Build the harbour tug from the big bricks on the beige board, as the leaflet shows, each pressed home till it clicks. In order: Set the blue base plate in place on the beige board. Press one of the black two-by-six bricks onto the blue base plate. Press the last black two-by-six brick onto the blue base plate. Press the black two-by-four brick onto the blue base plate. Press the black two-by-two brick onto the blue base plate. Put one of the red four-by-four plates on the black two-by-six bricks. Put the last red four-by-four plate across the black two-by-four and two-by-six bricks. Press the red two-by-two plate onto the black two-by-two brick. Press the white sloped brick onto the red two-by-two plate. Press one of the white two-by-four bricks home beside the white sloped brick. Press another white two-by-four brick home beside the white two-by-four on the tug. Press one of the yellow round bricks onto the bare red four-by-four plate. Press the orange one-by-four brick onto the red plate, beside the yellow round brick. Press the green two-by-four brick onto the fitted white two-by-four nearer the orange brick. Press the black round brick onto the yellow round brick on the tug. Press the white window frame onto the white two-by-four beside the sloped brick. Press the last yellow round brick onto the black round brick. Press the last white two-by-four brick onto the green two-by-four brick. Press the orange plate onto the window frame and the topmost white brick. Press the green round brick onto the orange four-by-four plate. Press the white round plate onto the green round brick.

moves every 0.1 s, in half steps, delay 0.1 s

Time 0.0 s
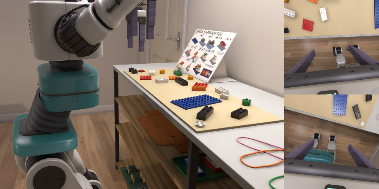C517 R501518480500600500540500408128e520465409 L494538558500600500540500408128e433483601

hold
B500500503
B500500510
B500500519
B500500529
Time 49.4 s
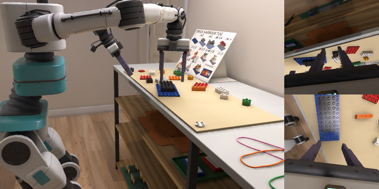C517 R534566517500600500598500481077e492499455 L485571570549587507486499599046e427506636

L406498470489500565500
L419498476492500553500
L440498483494500539500
L465500489496500524500
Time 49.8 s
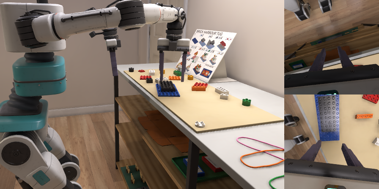C517 R534566517500600500598500481077e492499455 L468570565511599502486500599046e431503632

L486500496
hold
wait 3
L500502500
L502502501
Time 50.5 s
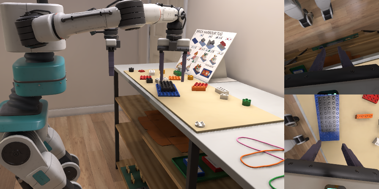C517 R534566517500600500598500481077e492499455 L464570563500600500486500599046e432503631

L502502501
hold
hold
hold
B505500500
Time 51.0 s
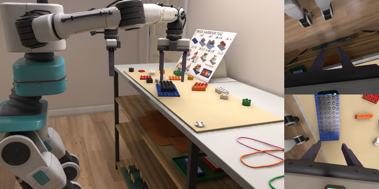C517 R534566517500600500598500481077e492499455 L464570563500600500486500599046e432503631

B517500500
B531500500
B543500501
B552500501
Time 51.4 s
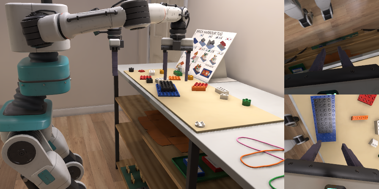C517 R540565519500600500598500481077e498499457 L470570565500600500486500599046e438503633

B558500500
B559500500
B556500501
B549500501
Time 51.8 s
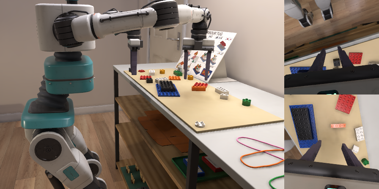C517 R561566526500600500598500481077e522499464 L491570572500600500486500599046e462503641

B539500500
B527500500
B513500500
hold
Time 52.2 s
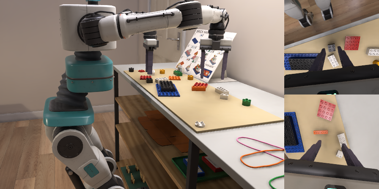C517 R581566532500600499598500481077e540499470 L511571578500600500486500599046e479503646

hold
hold
hold
hold
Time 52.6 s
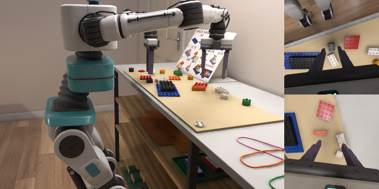C517 R582566532500600500598500481077e540499470 L512570578500600500486500599046e479503646

hold
L498520499
L498540499
L500538500
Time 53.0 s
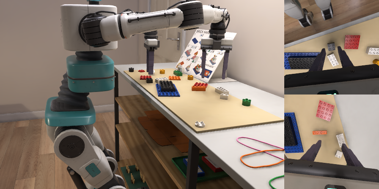C517 R582566532500600500598500481077e540499470 L512571578500600500486500599046e480504646

L500524500500500500468
L501512498
hold
hold
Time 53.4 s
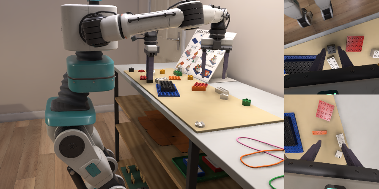C517 R582566532500600500598500481077e540499470 L512578578500600500486500599046e480507646

hold
hold
L501496498500498500500
L504476486500488500500
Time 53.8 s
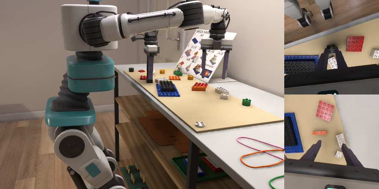C517 R582566532500600500598500481077e540499470 L512578578500600500486500599025e480508646

L512456468500476500500
L522454440500456500500
L530462417500438500500e557466429
L535472406500430500500
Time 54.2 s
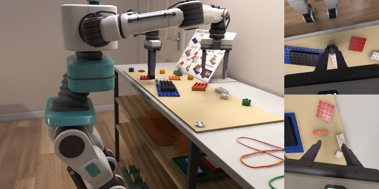C517 R582566532500600499598500481077e540499470 L514571570500600500467500594025e486504640

L535482404500428500500
L535488404498426499500
L535492404499426497500
L535496404501428498500e532484407
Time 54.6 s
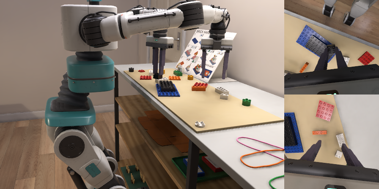C517 R582566532500600499598500481077e540499470 L521566552499600501427499569025e498499620

L534502408501430498500e526488406
L529508419499436497500e517498420
L524516434498448499500e511504435
L518518460498468499500e507508459
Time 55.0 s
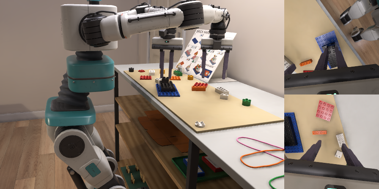C517 R582566532500600500598500481077e540499470 L529566529499600501401499516025e504497600

L509514480499484497500
L503508493
L501504498
hold
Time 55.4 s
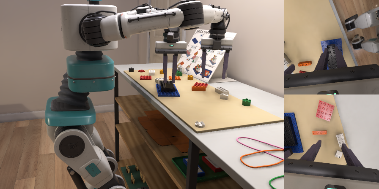C517 R582566532500600500598500481077e540499470 L532569523500600500400500500025e505498594

hold
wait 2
L497498501
hold
hold
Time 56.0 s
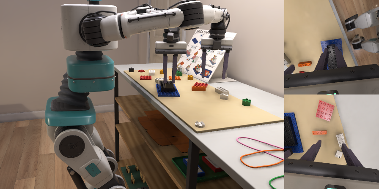C517 R582566532500600500598500481077e540499470 L531569523500600500400500500025e505498594

hold
L499514502499500502500
L498528504
L500528504
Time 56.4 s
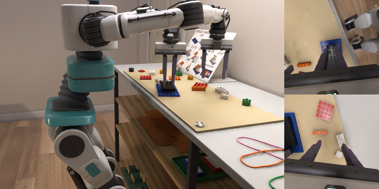C517 R582566532500600500598500481077e540499470 L531570524500600500400500500025e505498594

L500518504
L499514502
L500514500
L500520500
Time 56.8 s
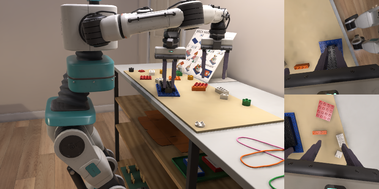C517 R582566532500600500598500481077e540499470 L531575524500600500400500500025e505501595

L500528500
L500530500
hold
hold
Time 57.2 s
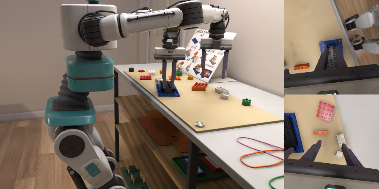C517 R581565532500600500598500481077e540498470 L531576524500600500400500500025e506502595

hold
L500512500
L500498500
L502496501
L503496499
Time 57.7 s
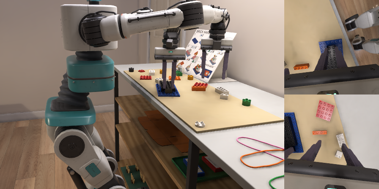C517 R582566532500600500598500481077e540499470 L531576524500600500400500500025e506502595

L501502498
L500508500
L500518500
L500524500
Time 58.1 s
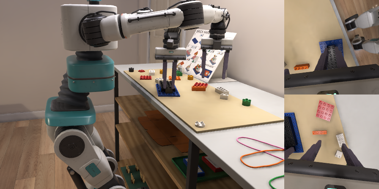C517 R582566532500600500598500481077e540499470 L531576524500600500400500500025e506502595

L500522500e500504500
hold
hold
hold
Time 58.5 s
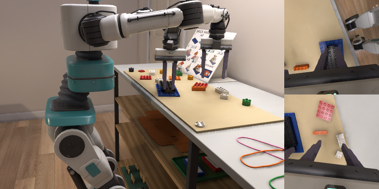C517 R582565532500600500598500481077e540499470 L531577524500600500400500500025e506502595

L500510500
L500502500500502500513
L500500500
hold
hold
